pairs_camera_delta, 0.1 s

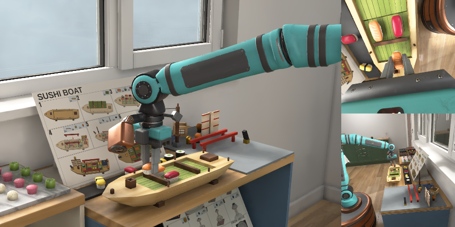R -55 146 1403, -2 97 26, 75 19 -64, 23. Camera 596, 2 -97 -25

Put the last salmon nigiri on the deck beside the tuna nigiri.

position x=+11 y=+16 z=-1 rotation rx=-0.1 ry=+2.5 rz=+0.6 grip=-1
